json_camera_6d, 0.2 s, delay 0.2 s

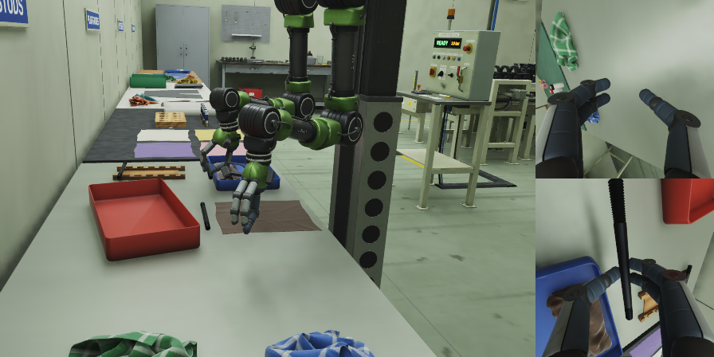R -194 -33 1553, -51 84 16, -84 -45 -32, 7, tips 0 -13 145, 12 12 146, -12 12 146. L -53 99 1049, -22 90 -37, 21 42 88, 40, tips 0 29 145, 12 -28 146, -12 -28 146. Base. Camera 1316, 4 -96 -29
{"right": {"position": [-0.194, -0.033, 1.553], "rotation": [0.196, 0.293, -0.936, -0.835, -0.450, -0.316], "gripper": 0.007, "thumb": [0.000, -0.013, 0.145], "index": [0.012, 0.012, 0.146], "middle": [-0.012, 0.012, 0.146]}, "left": {"position": [-0.053, 0.099, 1.049], "rotation": [-0.951, -0.120, 0.284, 0.212, 0.415, 0.885], "gripper": 0.040, "thumb": [0.000, 0.029, 0.145], "index": [0.012, -0.028, 0.146], "middle": [-0.012, -0.028, 0.146]}, "base": [0.000, 0.000, 0.000]}

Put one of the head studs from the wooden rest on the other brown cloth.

{"right": {"position": [-0.112, -0.003, 1.473], "rotation": [0.207, 0.289, -0.935, -0.852, -0.417, -0.317], "gripper": 0.000, "thumb": [0.000, 0.007, 0.135], "index": [0.012, -0.004, 0.139], "middle": [-0.012, -0.005, 0.138]}, "left": {"position": [-0.053, 0.099, 1.049], "rotation": [-0.951, -0.120, 0.285, 0.212, 0.415, 0.885], "gripper": 0.040, "thumb": [0.000, 0.030, 0.145], "index": [0.012, -0.028, 0.146], "middle": [-0.012, -0.028, 0.146]}, "base": [0.000, 0.000, 0.000]}
